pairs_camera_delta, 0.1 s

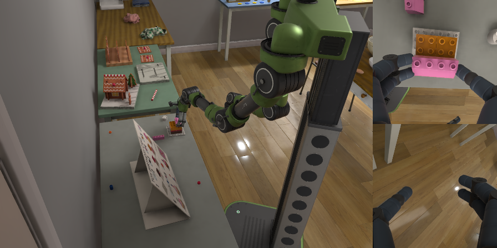R 189 -34 2004, -34 21 92, 23 -93 30, 71, tips 0 -44 145, 12 44 146, -12 44 146. L -48 -14 1773, -26 81 53, -19 -58 79, 57, tips 0 37 138, 12 -37 139, -12 -37 139. Base. Camera 1843, 0 -81 -59

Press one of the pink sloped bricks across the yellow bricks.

R: position x=+0 y=+0 z=+0 rotation rx=+0.1 ry=+0.0 rz=+0.0 grip=-1 thumb thumb_x=+0 thumb_y=+0 thumb_z=+0 index index_x=+0 index_y=+0 index_z=+1 middle middle_x=+0 middle_y=+1 middle_z=+0 | L: position x=-1 y=+13 z=+8 rotation rx=-0.4 ry=+0.2 rz=-0.3 grip=-15 thumb thumb_x=+0 thumb_y=-28 thumb_z=-10 index index_x=+0 index_y=+23 index_z=-7 middle middle_x=+0 middle_y=+23 middle_z=-7 | base forward=+0 left=+0 turn_left=+0.0
